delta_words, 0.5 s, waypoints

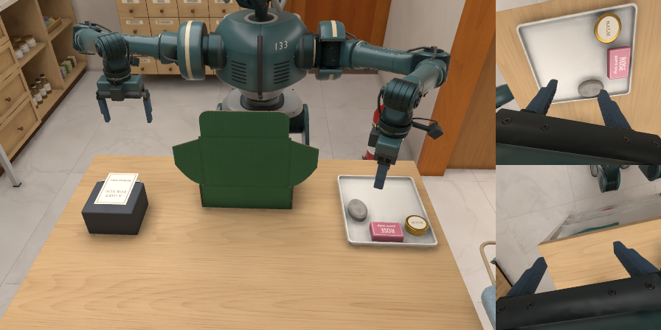R -350 615 999, 0 100 0, 100 0 -5, 110. L 303 629 751, -1 100 0, -43 0 -90, 67. Base. Camera 742, -1 62 78, 100 2 0

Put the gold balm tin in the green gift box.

R up 1 L right 74 down 15 near 76 ccw 22
